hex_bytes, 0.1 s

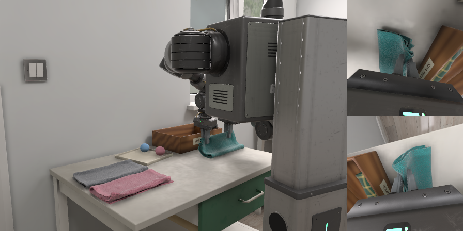R 286 342 1513, -6 100 7, 69 9 -72, 12. L 156 343 1390, 5 99 16, -68 -8 72, 10. Base. Camera 410, 0 15 99, 100 0 0

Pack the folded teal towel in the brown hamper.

7FA7F676F87B7FC801F147ED80476C7857F2811F1E800800800
